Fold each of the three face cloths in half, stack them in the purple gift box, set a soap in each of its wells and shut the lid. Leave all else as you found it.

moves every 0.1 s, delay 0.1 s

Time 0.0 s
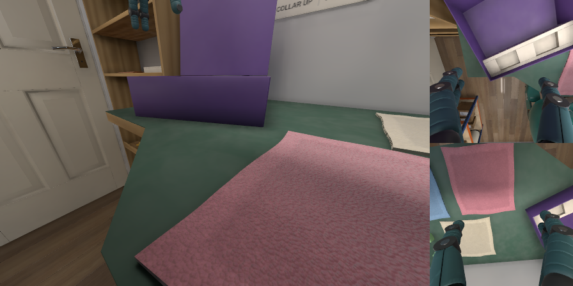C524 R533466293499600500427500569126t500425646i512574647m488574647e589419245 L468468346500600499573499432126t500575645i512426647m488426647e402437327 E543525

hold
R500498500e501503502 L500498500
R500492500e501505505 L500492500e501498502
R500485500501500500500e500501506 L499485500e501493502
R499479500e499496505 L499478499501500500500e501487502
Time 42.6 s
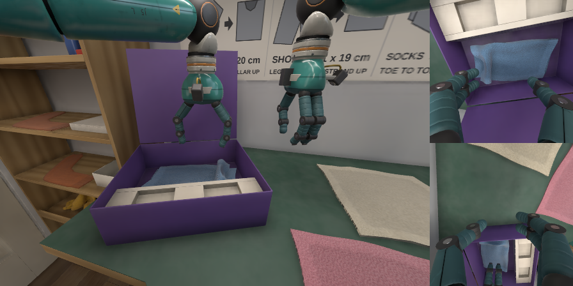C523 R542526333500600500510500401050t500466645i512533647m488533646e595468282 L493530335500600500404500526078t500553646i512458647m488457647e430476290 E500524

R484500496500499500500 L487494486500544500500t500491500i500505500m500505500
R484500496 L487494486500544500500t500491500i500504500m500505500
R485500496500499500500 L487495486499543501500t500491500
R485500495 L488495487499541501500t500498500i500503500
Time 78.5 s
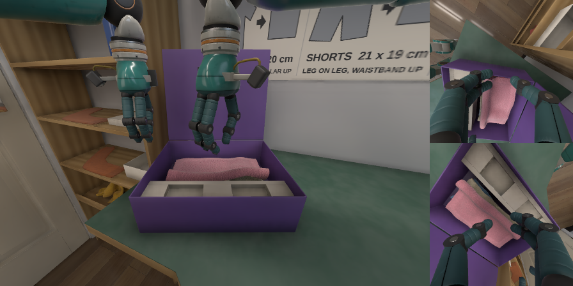C523 R502526321500600500436500423030t500476645i512523647m488524646e569469291 L460526334500600500488500599030t500524646i512477647m488477647e404472283 E500524

hold
R500499499 L500499500
L501499499
hold
L500500500
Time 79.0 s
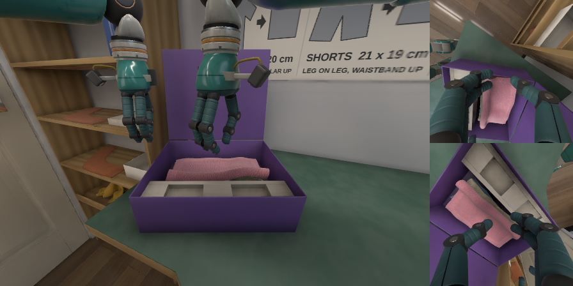C523 R502526321500600500436500423030t500476645i512523647m488524646e569469291 L461526334500600500488500599030t500524646i512477647m488477647e404472283 E500524

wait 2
B500499499
B500497497
R501500500 B499494495
B499490493
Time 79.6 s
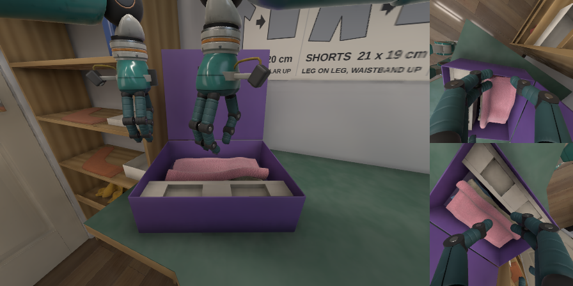C523 R502526321500600500436500423030t500476645i512523647m488524646e570469290 L461526334500600500488500599030t500524646i512477647m488477647e405472283 E500524

B499487491
B499485489
B499483486
B499480484
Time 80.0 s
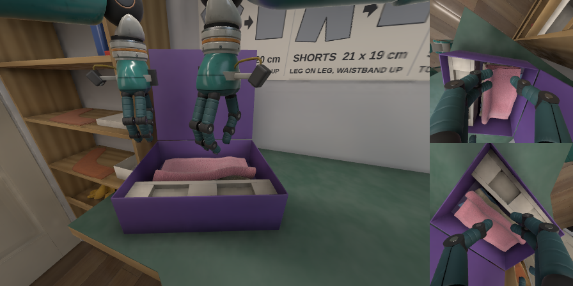C523 R502526321500600500436500423030t500476645i512523647m488524646e571469290 L461526334500600500488500599030t500524646i512477647m488477647e406472284 E500524

B498478482
B498475481
B498473479
B498471478
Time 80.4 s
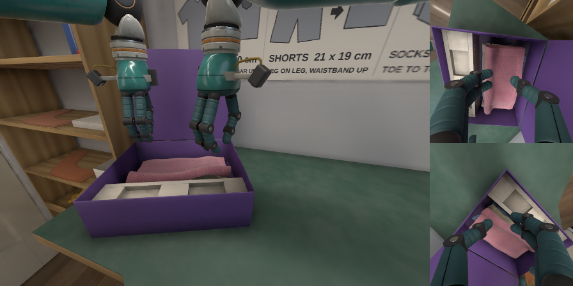C523 R502526321500600500436500423030t500476645i512523647m488524646e572469290 L461526334500600500488500599030t500524646i512477647m488477647e407472284 E500524

B497469476
B497468475
B497466473
B497464472
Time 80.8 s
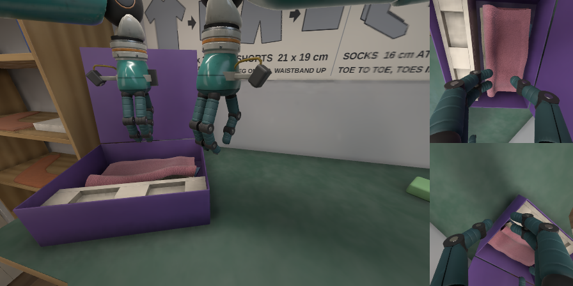C523 R502526321500600500436499423030t500476645i512523647m488524646e572469290 L461526334500600500488500599030t500524646i512477647m488477647e407472284 E500524

B497462471
B496462470
B496462470
B496461469
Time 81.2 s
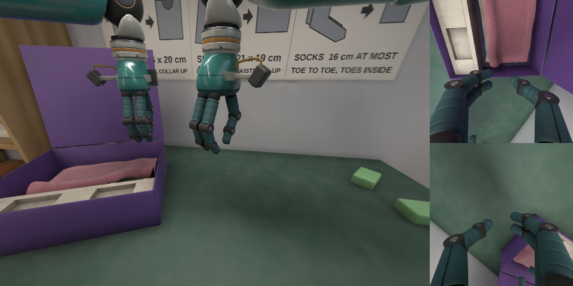C523 R502526321500600499436499423030t500476645i512523647m488524646e572469290 L461526334500600500488500599030t500524646i512477647m488477647e407472284 E500524

B497460469
B497460469
B496460469
B496460469
